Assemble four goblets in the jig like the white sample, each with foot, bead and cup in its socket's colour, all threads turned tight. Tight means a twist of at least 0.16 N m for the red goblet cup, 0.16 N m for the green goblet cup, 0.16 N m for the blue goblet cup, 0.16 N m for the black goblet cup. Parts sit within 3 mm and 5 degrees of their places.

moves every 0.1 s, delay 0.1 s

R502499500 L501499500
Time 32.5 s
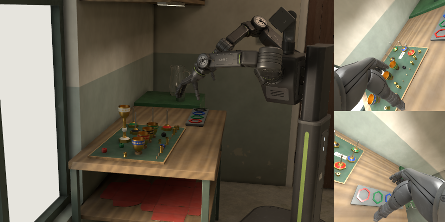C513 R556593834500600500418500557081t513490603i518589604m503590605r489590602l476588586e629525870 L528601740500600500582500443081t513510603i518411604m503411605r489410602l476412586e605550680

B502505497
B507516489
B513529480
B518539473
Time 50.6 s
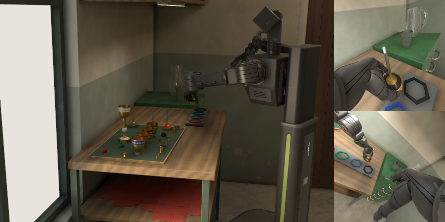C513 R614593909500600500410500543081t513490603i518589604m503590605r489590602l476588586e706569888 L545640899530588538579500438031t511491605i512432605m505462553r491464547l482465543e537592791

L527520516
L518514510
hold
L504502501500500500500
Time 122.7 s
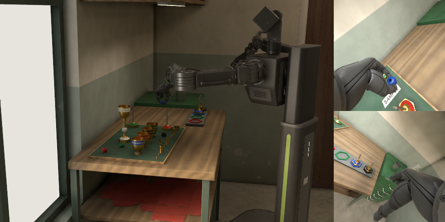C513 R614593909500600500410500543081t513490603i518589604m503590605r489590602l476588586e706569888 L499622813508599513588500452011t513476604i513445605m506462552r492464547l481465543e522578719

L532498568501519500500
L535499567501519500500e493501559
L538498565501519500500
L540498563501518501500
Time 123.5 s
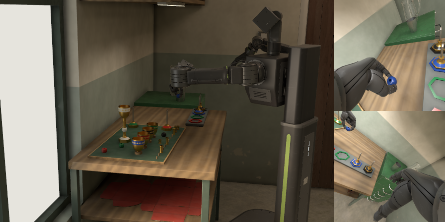C513 R614593909500600500410500543081t513490603i518589604m503590605r489590602l476588586e706569888 L521622855512599509561500421011t512476604i513445605m506462552r492464547l481465543e519580757

L550499554501518500500e518498556
L549498549501516500500
L545498543501512500500
L538499534
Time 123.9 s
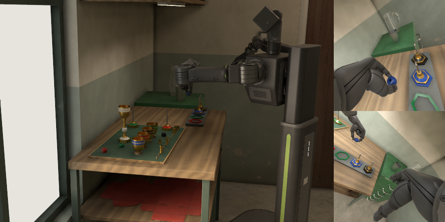C513 R614593909500600500410500543081t513490603i518589604m503590605r489590602l476588586e706569888 L537622873514599506545499410011t512476604i513445605m506462552r492464547l481465543e524580774

L530499526501503500500
L520499517
L512499508
hold
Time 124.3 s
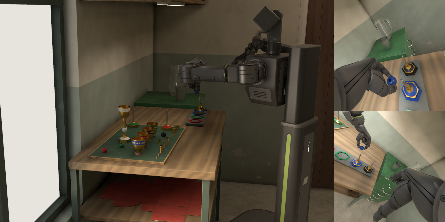C513 R614593909500600500410500543081t513490603i518589604m503590605r489590602l476588586e706569888 L548621883515599506539500408011t512476604i513445605m506462552r492464547l481465543e530580785

hold
hold
L500499499
hold
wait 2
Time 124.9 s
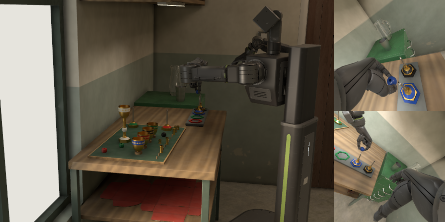C513 R614593909500600500410500543081t513490603i518589604m503590605r489590602l476588586e706569888 L549621884515599506539500408011t512476604i513445605m506462552r492464547l481465543e531580786

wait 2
L504502500
L507504501
L508505502
L506505501
L503505500
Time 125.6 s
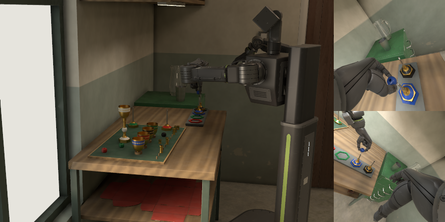C513 R614593909500600500410500543081t513490603i518589604m503590605r489590602l476588586e706569888 L551622884515599506539500408011t512476604i513445605m506462552r492464547l481465543e531581787

L501505499
L500505498
L500504498
L500503498
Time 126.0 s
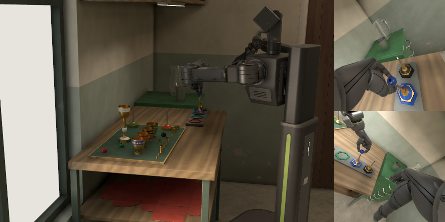C513 R614593909500600500410500543081t513490603i518589604m503590605r489590602l476588586e706569888 L551624885515599506539500408011t512476604i513445605m506462552r492464547l481465543e532582787

Lt502485495
L500500499
hold
hold
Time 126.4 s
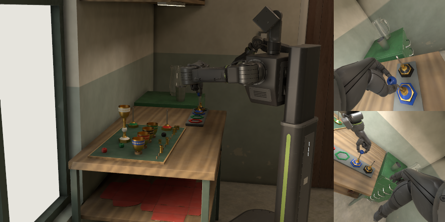C513 R614593909500600500410500543081t513490603i518589604m503590605r489590602l476588586e706569888 L551625884515599506539500408010t513476604i513445605m506462552r492464547l481465543e532582787

hold
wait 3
L500499498
hold
L500499497
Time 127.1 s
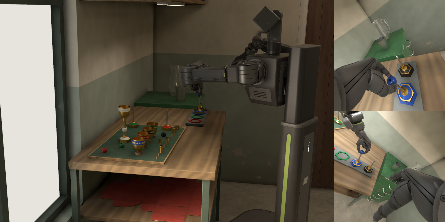C513 R614593909500600500410500543081t513490603i518589604m503590605r489590602l476588586e706569888 L551625884515599506539500408010t513476604i513445605m506462552r492464547l481465543e532582787

hold
hold
hold
L500505499
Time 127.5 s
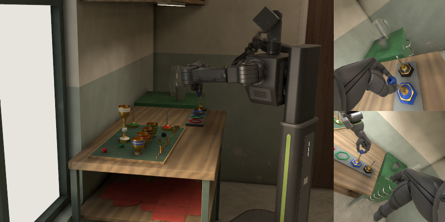C513 R614593909500600500410500543081t513490603i518589604m503590605r489590602l476588586e706569888 L551625884515599506539500408010t513476604i513445605m506462552r492464547l481465543e532582787

L500512499
L500521499
L500527498e503513502
L500529498e503513501
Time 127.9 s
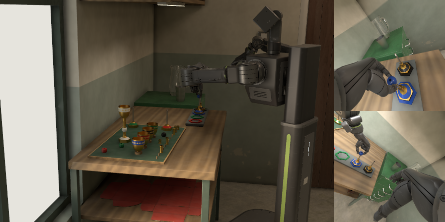C513 R614593909500600500410500543081t513490603i518589604m503590605r489590602l476588586e706569888 L551629884515599506539500408010t513476604i513445605m506462552r492464547l481465543e532584787

L500528498e503512501
L500522498
L500516499t500489497i502511497
L500510498t500496499i501504499
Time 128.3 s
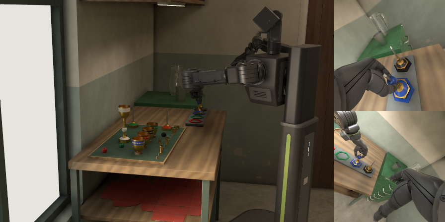C513 R614593909500600500410500543081t513490603i518589604m503590605r489590602l476588586e706569888 L551638884515599506539500408010t513476604i513445605m506462552r492464547l481465543e533588787

Lt500501500i500499500
Lt500501500i500499500
L500500499t500502500i500498500
Lt500502500i500498500
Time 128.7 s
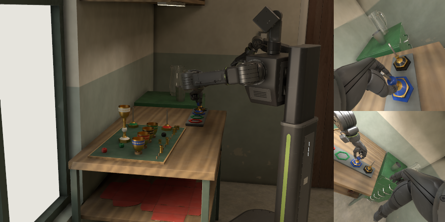C513 R614593909500600500410500543081t513490603i518589604m503590605r489590602l476588586e706569888 L551640884515599506539500408013t513478604i513443605m506462552r492464547l481465543e533590787

Lt500505500i500495500m500501502r500501501l500500501
Lt500506500i500495500m500501505
Li500496500m500502506r500500504l501502504
Lm499501506r500501503l501502505
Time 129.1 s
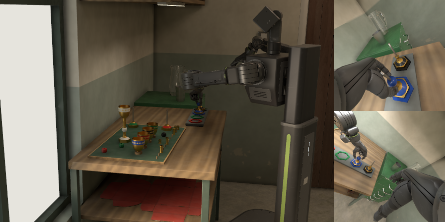C513 R614593909500600500410500543081t513490603i518589604m503590605r489590602l476588586e706569888 L551640884515599506539500408019t513482604i513438605m506463555r492465548l481465543e533590787

L499494498m499500505r500501506
L495486496
L491478491r500500504l500500501
L487474484m500500501l500500501
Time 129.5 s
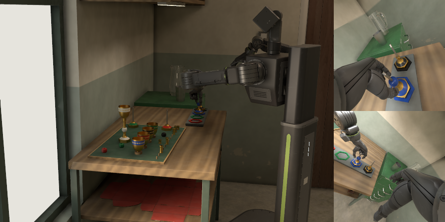C513 R614593909500600500410500543081t513490603i518589604m503590605r489590602l476588586e706569888 L551639884515599506539500408022t513484604i513436605m505464561r492466553l482467548e533589787

L484477472t500495500i500505500l500500502
L481484458
L480491445500499500500i500505500e476494450
L478496434e476496439
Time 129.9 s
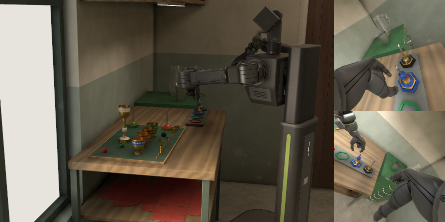C513 R614593909500600500410500543081t513490603i518589604m503590605r489590602l476588586e706569888 L545632875514599507539501408016t513480604i513440605m505464562r492466555l482467550e528586779

L478499429500498499500t500493499i501508498m500500499r500500499l500500499e479496433
L478500426t499500500i500502500m500500501r500501500l500501500e483496427
L478500426t500496499i500506499m500500499r500500499l500500499
L478500425499499499500t500502501i499497501m500500501r500500501l501500500
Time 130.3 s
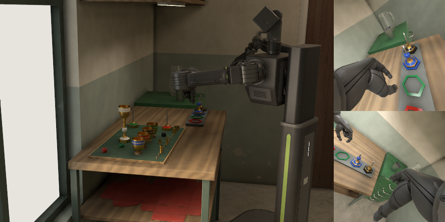C513 R614593909500600500410500543081t513490603i518589604m503590605r489590602l476588586e706569888 L538631854514599508541501409010t513477604i513445605m505464562r492466555l482467550e520585759

L477500425499498498500
L477500425
L477501425500498498500t500501500
L478500426
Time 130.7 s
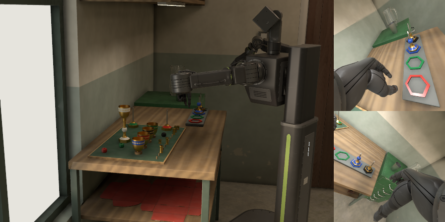C513 R614593909500600500410500543081t513490603i518589604m503590605r489590602l476588586e706569888 L530631831515598508543501410013t513479605i513443606m505464563r492466556l483467550e519583734

L478500426500498499500
L478500426
L477501426499498499500
L477503426
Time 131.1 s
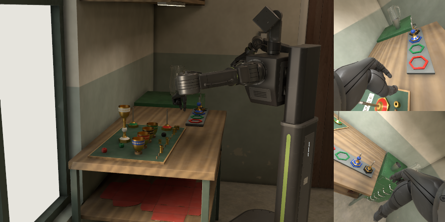C513 R614593909500600500410500543081t513490603i518589604m503590605r489590602l476588586e706569888 L523631808516598509544501410013t513479604i513443606m505464563r492466556l483467550e526580710

L477505426500498499500
L477507426500498499500
L477507426500498499500
L478508427500498499500e541487463
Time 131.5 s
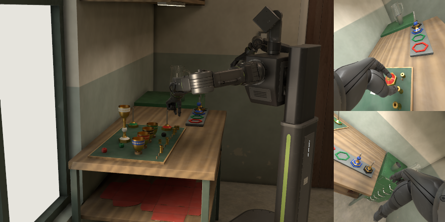C513 R614593909500600500410500543081t513490603i518589604m503590605r489590602l476588586e706569888 L516633785517598509546501411013t513479604i513443606m505464563r492466556l483467550e539576692

L478507427e539489469
L478507428500498499500e537494473
L478508428
L478509429500498499500
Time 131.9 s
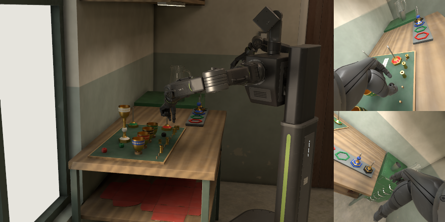C513 R614593909500600500410500543081t513490603i518589604m503590605r489590602l476588586e706569888 L508635762518598510548500412013t513479604i513443606m505464563r492466556l483467550e552572681

L480512434
L483517442
L486519453
L490519465
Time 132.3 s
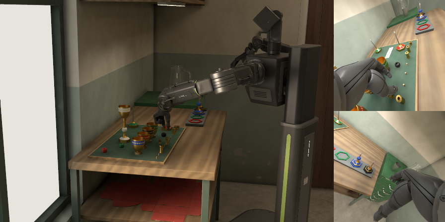C513 R614593909500600500410500543081t513490603i518589604m503590605r489590602l476588586e706569888 L502639742519598511549500413013t513479604i513443606m505464563r492466556l483467550e559571676

L493514477
L497508487
hold
hold
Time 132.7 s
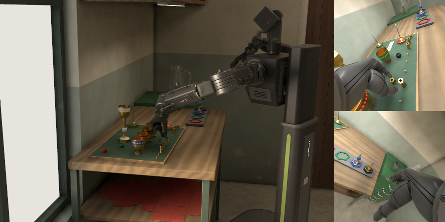C513 R614593909500600500410500543081t513490603i518589604m503590605r489590602l476588586e706569888 L499644734518598511549500413013t513479604i513443606m505464563r492466556l483467550e560572676

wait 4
L501499501
hold
hold
hold
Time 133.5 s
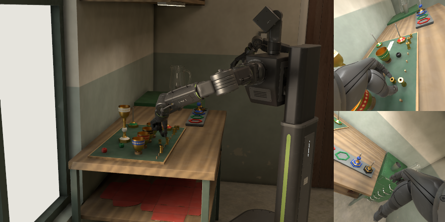C513 R614593909500600500410500543081t513490603i518589604m503590605r489590602l476588586e706569888 L499644734518598510549500413013t513479604i513443606m505464563r492466556l483467550e560572676

L501500500
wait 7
L508507503
L513515506
L514522506
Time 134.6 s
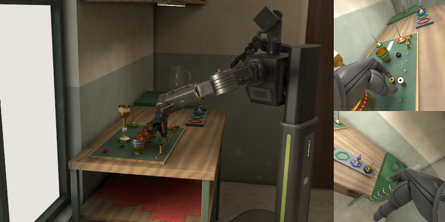C513 R614593909500600500410500543081t513490603i518589604m503590605r489590602l476588586e706569888 L499644734518598510549500413013t513479604i513443606m505464563r492466556l483467550e560572676

L511522505t500499500i500501500
L507519503t500494499i500506499m500500499r500500499
L504513501t500498500i500501500m500499500
L502507500
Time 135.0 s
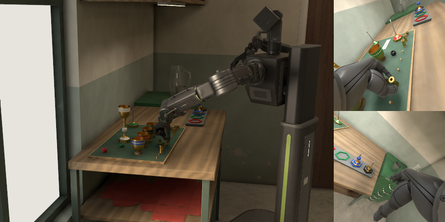C513 R614593909500600500410500543081t513490603i518589604m503590605r489590602l476588586e706569888 L503651736518598510549500413011t513477604i513445605m505464562r492466556l483467550e559573676

hold
hold
Lt500498500i500503500
Lt500496500i500506500
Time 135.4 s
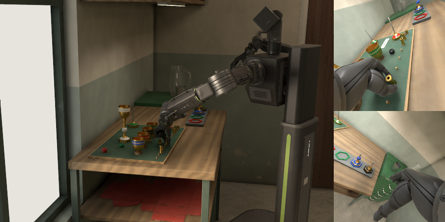C513 R614593909500600500410500543081t513490603i518589604m503590605r489590602l476588586e706569888 L503653737518598510549500413011t513476604i513444606m505463563r492466555l483467550e558573676

Lt500496500
Lt500496500i501506500m500501500
Lt500499499i500503499
Lt500494498i501507497m500500499
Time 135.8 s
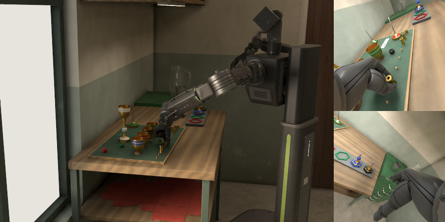C513 R614593909500600500410500543081t513490603i518589604m503590605r489590602l476588586e706569888 L503653737518598510549500413005t513474605i513449606m505463563r492466555l483467550e558573676

Lt501489497i502511496m500500497r500500497l500500498
Lt501487496i502511496
Lm500500497l500500498
Lm500500497r500500498l500500498
